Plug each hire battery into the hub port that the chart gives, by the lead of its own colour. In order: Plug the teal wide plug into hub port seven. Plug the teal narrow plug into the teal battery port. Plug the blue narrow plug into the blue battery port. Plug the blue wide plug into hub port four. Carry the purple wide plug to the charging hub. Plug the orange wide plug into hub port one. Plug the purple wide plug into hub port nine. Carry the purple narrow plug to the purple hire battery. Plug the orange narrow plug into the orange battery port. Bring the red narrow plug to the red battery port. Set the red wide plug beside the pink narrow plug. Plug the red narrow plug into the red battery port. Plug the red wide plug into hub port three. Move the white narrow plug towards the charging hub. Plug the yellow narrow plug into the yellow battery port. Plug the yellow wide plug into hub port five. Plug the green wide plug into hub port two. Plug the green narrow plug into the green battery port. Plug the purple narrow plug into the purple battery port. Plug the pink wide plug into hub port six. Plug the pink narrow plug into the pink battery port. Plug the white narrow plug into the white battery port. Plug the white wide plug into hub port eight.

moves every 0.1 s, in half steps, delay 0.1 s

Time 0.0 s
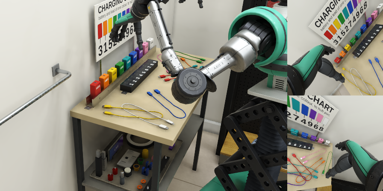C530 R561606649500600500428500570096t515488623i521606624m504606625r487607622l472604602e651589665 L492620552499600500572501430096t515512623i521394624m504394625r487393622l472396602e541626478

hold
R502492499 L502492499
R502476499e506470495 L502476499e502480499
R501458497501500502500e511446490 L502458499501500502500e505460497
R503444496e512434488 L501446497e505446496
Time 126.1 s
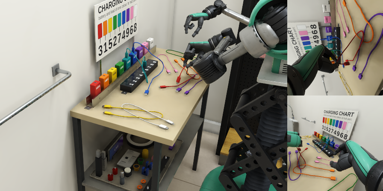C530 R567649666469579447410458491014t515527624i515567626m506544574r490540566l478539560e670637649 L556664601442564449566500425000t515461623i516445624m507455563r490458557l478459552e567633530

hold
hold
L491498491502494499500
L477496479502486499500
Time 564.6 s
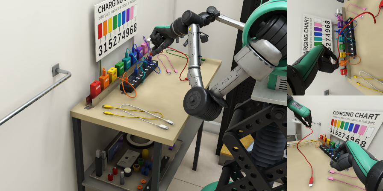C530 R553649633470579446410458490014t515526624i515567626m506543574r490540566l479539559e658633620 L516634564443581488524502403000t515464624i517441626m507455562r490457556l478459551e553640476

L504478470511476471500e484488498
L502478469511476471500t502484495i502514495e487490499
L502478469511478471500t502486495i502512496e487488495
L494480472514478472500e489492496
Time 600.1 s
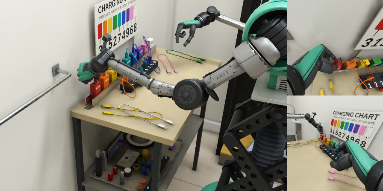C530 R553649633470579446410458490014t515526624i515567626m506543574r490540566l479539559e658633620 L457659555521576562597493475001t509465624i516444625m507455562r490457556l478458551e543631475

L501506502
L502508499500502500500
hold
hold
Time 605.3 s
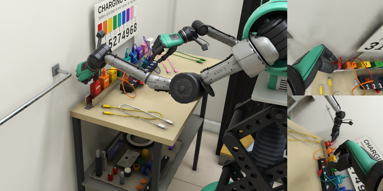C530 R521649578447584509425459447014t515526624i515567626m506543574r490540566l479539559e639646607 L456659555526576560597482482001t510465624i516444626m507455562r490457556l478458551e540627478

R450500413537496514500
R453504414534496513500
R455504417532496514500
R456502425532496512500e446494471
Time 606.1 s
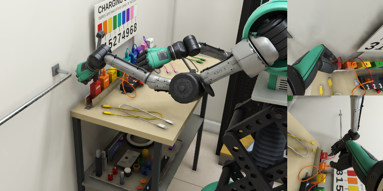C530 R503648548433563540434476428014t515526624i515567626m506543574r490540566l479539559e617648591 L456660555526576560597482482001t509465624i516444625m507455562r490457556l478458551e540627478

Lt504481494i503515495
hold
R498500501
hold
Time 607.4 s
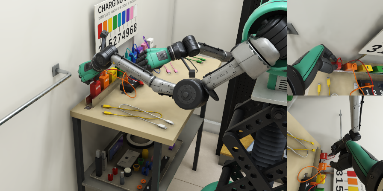C530 R503648548433563540435476428014t515526624i515567626m506543574r490540566l479539559e616647591 L456659555516576563598484494000t507464624i516444626m507455562r490457556l478458551e544632476

L500504504500512500500
L499504503500506500500t510478492
L500506500500494500500
L501506497500494500500
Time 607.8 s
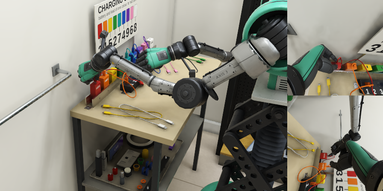C530 R503648548433563540435476428014t515526624i515567626m506543574r490540566l479539559e616647591 L456659555518576562598484491000t507464624i516444626m507455562r490457556l478458551e543631477

L502506499500502500500
L502508499
L500508500
L500508500499502498500
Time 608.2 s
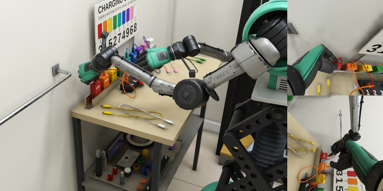C530 R503648548433563540435476428014t515526624i515567626m506543574r490540566l479539559e616647591 L456659555517576563599485492000t508464624i516444626m507455562r490457556l478458551e544632476

hold
hold
hold
hold
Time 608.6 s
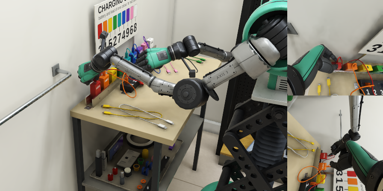C530 R503648548433563540435476428014t515526624i515567626m506543574r490540566l479539559e616647591 L456660555518576563598484492000t509464624i516444626m507455562r490457556l478458551e543631476

L503500501
L503494503t509478492i503519492
L502494504
L501494502
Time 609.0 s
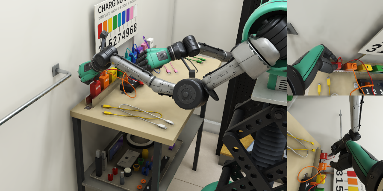C530 R503648548433563540435476428014t515526624i515567626m506543574r490540566l479539559e616647591 L457659555518576562598484492000t509464624i517444626m507455562r490457556l478458551e543631476

hold
L502500499
L502504499
L502504499t510478492
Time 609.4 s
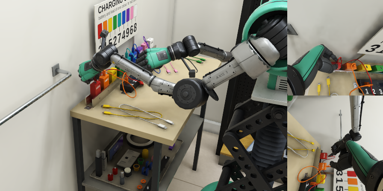C530 R503648548433563540435476428014t515526624i515567626m506543574r490540566l479539559e616647591 L457659555518576562598484491000t509464624i518444626m507455562r490457556l478458551e543631476

hold
L503502501
L502502499
hold
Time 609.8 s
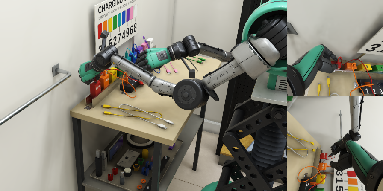C530 R503648548433563540435476428014t515526624i515567626m506543574r490540566l479539559e616647591 L457659555518576562598484492000t510464624i518444626m507455562r490457556l478458551e544632476

L502502499
hold
hold
L500504500
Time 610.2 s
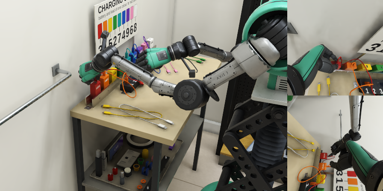C530 R503648548433563540435476428014t515526624i515567626m506543574r490540566l479539559e616647591 L457659555518576562598484492000t510464624i518444626m507455562r490457556l478458551e544632476

hold
L500506500
hold
L501508502t510478492
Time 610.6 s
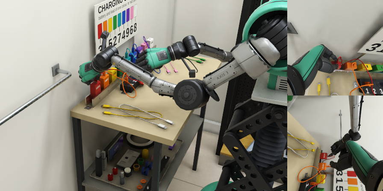C530 R503648548433563540435476428014t515526624i515567626m506543574r490540566l479539559e616647591 L457659555518576563598484492000t510464624i518444626m507455562r490457556l478458551e544632476

hold
hold
hold
hold
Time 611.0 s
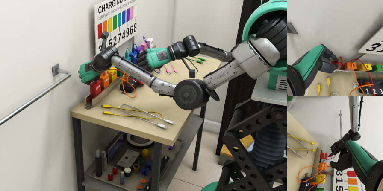C530 R503648548433563540435476428014t515526624i515567626m506543574r490540566l479539559e616647591 L457660555518576563598484491000t511464624i518444626m507455562r490457556l478458551e544632476

hold
L501502502
L500496500
L500494500
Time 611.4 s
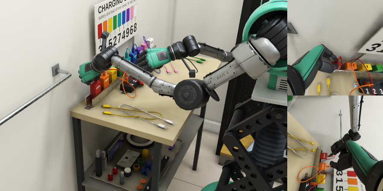C530 R503648548433563540435476428014t515526624i515567626m506543574r490540566l479539559e616647591 L457659555518576563598484491000t512464624i518444626m507455562r490457556l478458551e544632476

L499492498
L501494497
L503498497
L504504498
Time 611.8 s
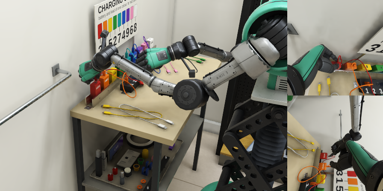C530 R503648548433563540435476428014t515526624i515567626m506543574r490540566l479539559e616647591 L457659555518576562598484492001t513465625i518443626m507455562r490457556l478458551e543632476

hold
L498504501
Lt506477491
L499500503
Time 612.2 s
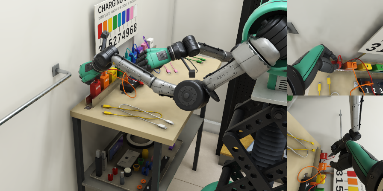C530 R503648548433563540435476428014t515526624i515567626m506543574r490540566l479539559e616647591 L457659554518576562598484492001t514465625i518443626m507455562r490457556l478458551e544632476

L499500503
L498500501
Lt505478491
L498500501
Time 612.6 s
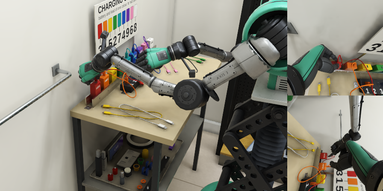C530 R503648548433563540435476428014t515526624i515567626m506543574r490540566l479539559e616647591 L457659555518576562598484491001t514465624i518443626m507455562r490457556l478458551e544632476

hold
L498502501
L500502500
L502504499
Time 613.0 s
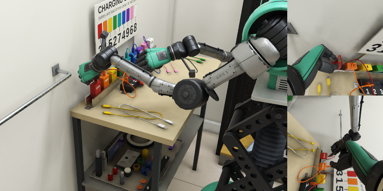C530 R503648548433563540435476428014t515526624i515567626m506543574r490540566l479539559e616647591 L457659555518576562598484491001t513464624i518443626m507455562r490457556l478458551e543631476

Lt504478492
L502506499
hold
hold
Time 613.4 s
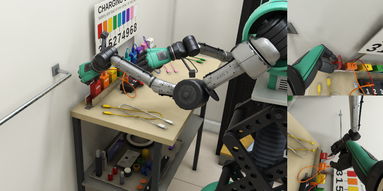C530 R503648548433563540435476428014t515526624i515567626m506543574r490540566l479539559e616647591 L457660555518576563598484491000t513464624i518443626m507455562r490457556l478458551e544632476

hold
hold
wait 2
L502502499t505475490i503523489
L500496500t505474490i503524489
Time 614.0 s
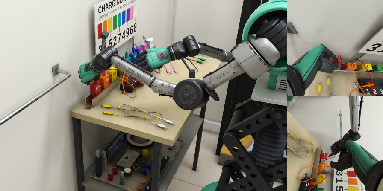C530 R503648548433563540435476428014t515526624i515567626m506543574r490540566l479539559e616647591 L457660555518576563598484492001t513464624i518443626m507455562r490457556l478458551e544632476

L498492501498512501500
L495486504500524500500
L496488502500520500500
L498494501
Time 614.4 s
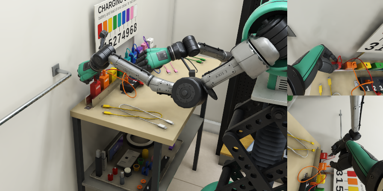C530 R503648548433563540435476428014t515526624i515567626m506543574r490540566l479539559e616647591 L457658555523576560597484483000t511464624i516443626m507455562r490457556l478458551e542629477

hold
hold
hold
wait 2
R500500504497500497500
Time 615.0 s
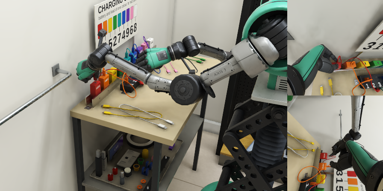C530 R503648548433563540435476428014t515526624i515567626m506543574r490540566l479539559e616647591 L456658555525576560597484480000t511464624i516443626m507455562r490457556l478458551e541628477

R500500511494498492500
R503498521488498483500
R501498528483498477500
R501498532477498473500 Lt506474490
